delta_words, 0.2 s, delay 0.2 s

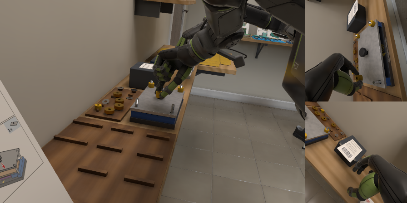R 164 215 1071, 0 100 0, -100 0 -6, 43, tips 15 18 125, 24 75 126, 6 76 125, -10 40 66, -22 39 60. L 44 235 696, -47 86 -19, 39 1 -92, 6, tips 15 -31 124, 16 -59 125, 7 -45 63, -10 -43 56, -22 -42 51. Base. Camera 327, 3 35 93, 100 -10 0

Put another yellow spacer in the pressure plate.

R right 0t500500500i500501500m500500500l500500500 L right 38 down 2 near 16 tipaway 0 close 6t501489497i502512496m500500500r500500500l501500500 B500500500
